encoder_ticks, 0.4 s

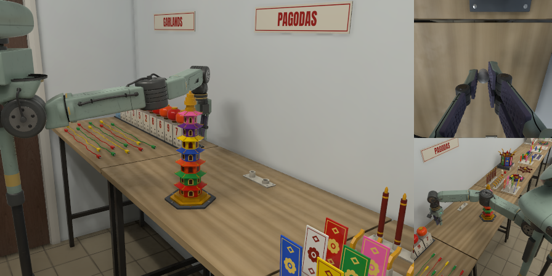R joints -15 96 -91 54 -85 93 -51, 727 448 93, 0 0 -100, 87 50 1, 16. Torso joints 619. Base. Camera 655 -1071 507, 7 96 -27, 100 -7 1
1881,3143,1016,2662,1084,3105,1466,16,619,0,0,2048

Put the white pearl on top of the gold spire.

2008,3210,1067,2812,1136,3164,1501,0,619,0,0,2048
